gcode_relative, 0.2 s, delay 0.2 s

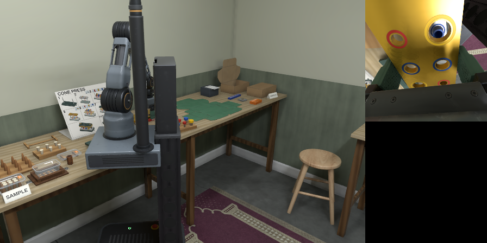R -59 -299 159, 0 0 -100, -65 76 0, 92. Base. Camera -152 1342 733, -6 -93 -35, -100 7 -1

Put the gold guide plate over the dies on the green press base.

G91 G1 X0.0 Y0.0 Z0.0 A0.0 B0.0 C0.0 S81.9
